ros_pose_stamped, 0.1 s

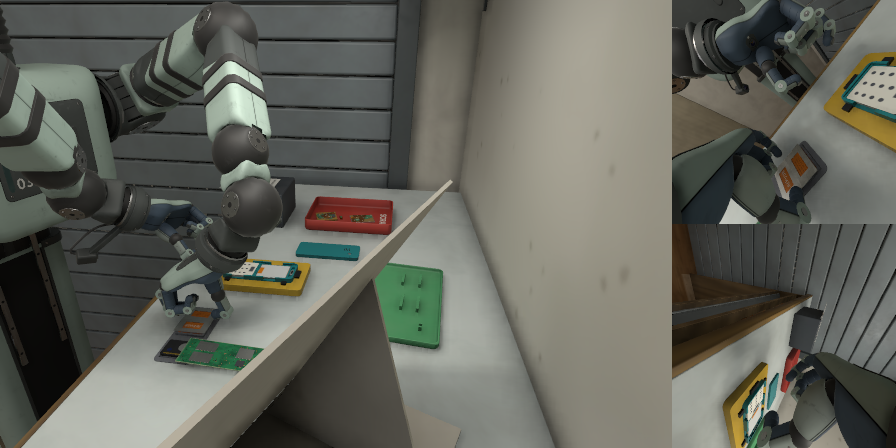R 333 85 56, 74 21 -64, -28 96 -1, 28, tips 13 11 90, 13 67 92, 5 37 62, -8 34 55. L 396 -21 11, 1 -1 -100, 96 28 0, 28, tips 13 -11 91, 13 -68 91, 5 -37 62, -8 -34 55. Base. Camera 773 -390 376, -37 83 -41, 91 41 1
right_pose: {position: {x: 0.3334, y: 0.0846, z: 0.0555}, orientation: {x: -0.130, y: 0.896, z: 0.056, w: 0.420}}
right_gripper: {position: 0.0282}
right_thumb: {thumb_x: 0.0130, thumb_y: 0.0112, thumb_z: 0.0904}
right_index: {index_x: 0.0132, index_y: 0.0674, index_z: 0.0919}
right_middle: {middle_x: 0.0050, middle_y: 0.0365, middle_z: 0.0623}
right_ring: {ring_x: -0.0082, ring_y: 0.0336, ring_z: 0.0553}
left_pose: {position: {x: 0.3959, y: -0.0210, z: 0.0111}, orientation: {x: 0.599, y: 0.801, z: -0.002, w: 0.005}}
left_gripper: {position: 0.0281}
left_thumb: {thumb_x: 0.0130, thumb_y: -0.0115, thumb_z: 0.0907}
left_index: {index_x: 0.0132, index_y: -0.0676, index_z: 0.0913}
left_middle: {middle_x: 0.0055, middle_y: -0.0368, middle_z: 0.0621}
left_ring: {ring_x: -0.0084, ring_y: -0.0343, ring_z: 0.0549}
base: {forward: 0.0000, left: 0.0000, turn_left: 0.000}

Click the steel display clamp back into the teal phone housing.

right_pose: {position: {x: 0.3335, y: 0.0848, z: 0.0555}, orientation: {x: -0.130, y: 0.896, z: 0.055, w: 0.420}}
right_gripper: {position: 0.0283}
right_thumb: {thumb_x: 0.0133, thumb_y: 0.0107, thumb_z: 0.0902}
right_index: {index_x: 0.0132, index_y: 0.0675, index_z: 0.0919}
right_middle: {middle_x: 0.0050, middle_y: 0.0364, middle_z: 0.0618}
right_ring: {ring_x: -0.0083, ring_y: 0.0336, ring_z: 0.0554}
left_pose: {position: {x: 0.3944, y: -0.0199, z: 0.0028}, orientation: {x: 0.599, y: 0.801, z: -0.002, w: 0.005}}
left_gripper: {position: 0.0249}
left_thumb: {thumb_x: 0.0130, thumb_y: -0.0150, thumb_z: 0.0907}
left_index: {index_x: 0.0132, index_y: -0.0641, index_z: 0.0913}
left_middle: {middle_x: 0.0055, middle_y: -0.0363, middle_z: 0.0614}
left_ring: {ring_x: -0.0084, ring_y: -0.0343, ring_z: 0.0550}
base: {forward: -0.0002, left: -0.0002, turn_left: 0.000}
